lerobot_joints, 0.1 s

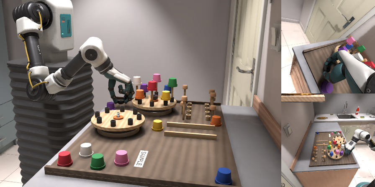R joints 18 16 117 40 -100 -23, 470 -222 36, 0 -1 -100, 75 66 0, 21, tips 15 29 124, 24 65 126, 6 66 125, -10 40 61, -21 40 55. Torso joints 365. Base. Camera 931 -1172 350, -35 90 -26, 93 37 0
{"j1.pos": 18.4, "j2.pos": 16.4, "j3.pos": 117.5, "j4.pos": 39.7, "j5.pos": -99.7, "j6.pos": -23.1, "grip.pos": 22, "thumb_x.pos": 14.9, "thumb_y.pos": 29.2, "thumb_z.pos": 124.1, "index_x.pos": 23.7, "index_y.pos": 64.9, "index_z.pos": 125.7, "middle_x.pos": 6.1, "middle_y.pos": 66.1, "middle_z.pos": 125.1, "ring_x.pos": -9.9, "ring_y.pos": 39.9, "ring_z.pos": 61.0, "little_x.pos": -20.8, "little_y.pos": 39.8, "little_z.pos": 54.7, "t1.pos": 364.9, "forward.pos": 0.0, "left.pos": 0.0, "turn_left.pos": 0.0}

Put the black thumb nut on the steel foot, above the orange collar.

{"j1.pos": 22.2, "j2.pos": 18.8, "j3.pos": 119.3, "j4.pos": 43.2, "j5.pos": -103.6, "j6.pos": -19.3, "grip.pos": 7, "thumb_x.pos": 16.0, "thumb_y.pos": 37.5, "thumb_z.pos": 122.2, "index_x.pos": 22.6, "index_y.pos": 58.9, "index_z.pos": 123.7, "middle_x.pos": 6.1, "middle_y.pos": 62.3, "middle_z.pos": 124.0, "ring_x.pos": -9.9, "ring_y.pos": 40.9, "ring_z.pos": 58.0, "little_x.pos": -20.8, "little_y.pos": 39.8, "little_z.pos": 52.7, "t1.pos": 364.9, "forward.pos": 0.0, "left.pos": 0.1, "turn_left.pos": 0.0}
